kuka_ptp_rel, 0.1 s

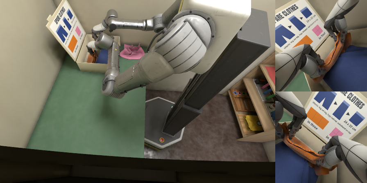R joints 25 20 -27 84 25 -51 5, 710 -173 907, 13 7 -99, 89 44 14, 3, tips 16 37 135, 26 55 136, 8 57 136, -11 50 130. L joints 34 10 -60 80 -7 -65 67, 652 -41 907, 14 -2 -99, -98 11 -14, 2, tips 16 -36 135, 25 -55 136, 7 -54 137, -11 -52 131. Torso joints 912. Base. Camera 88 538 1654, 17 -47 -87, -92 -39 3

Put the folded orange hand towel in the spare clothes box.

R: PTP_REL {A1 -0.53, A2 0.14, A3 -0.09, A4 0.35, A5 -0.10, A6 -0.23, A7 0.03}
R: GRIP(0.0)
L: PTP_REL {A1 -0.32, A2 -0.14, A3 -0.23, A4 0.06, A5 -0.05, A6 -0.06, A7 -0.06}
L: GRIP(0.0)
